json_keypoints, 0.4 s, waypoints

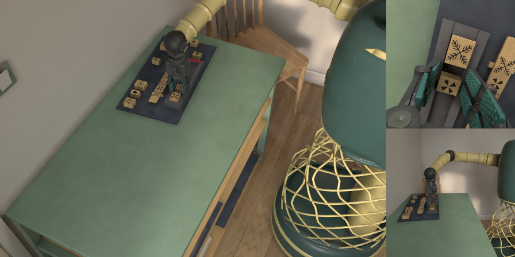R 755 54 49, -1 0 -100, 100 0 -1, 46. Camera 231 1181 1272, 25 -59 -77, -94 -35 -3
{"arm": {"points": [755.5, 53.6, 169.3, 721.7, 53.9, 49.5, 787.9, 53.8, 49.1]}}

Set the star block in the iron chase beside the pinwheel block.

{"arm": {"points": [762.0, 58.2, 190.0, 728.2, 60.6, 70.2, 794.2, 56.5, 69.8]}}
